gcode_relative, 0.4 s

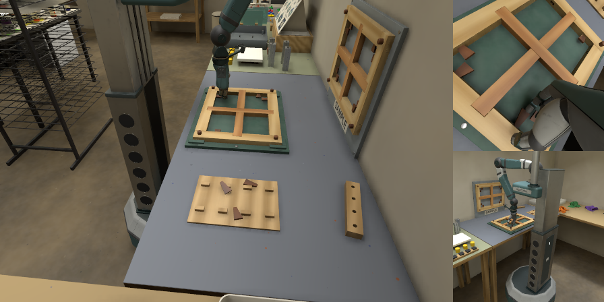R 261 89 843, 0 60 -80, 1 -80 -60, 28, tips 15 17 125, 15 76 125, 6 44 74. Base. Camera 370 -999 1366, -7 78 -62, 99 10 1

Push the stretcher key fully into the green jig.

G91 G1 X0.3 Y-3.8 Z-0.1 A0.0 B0.0 C0.0 S28.6
M100 (index) 0.1 1.2 -0.4
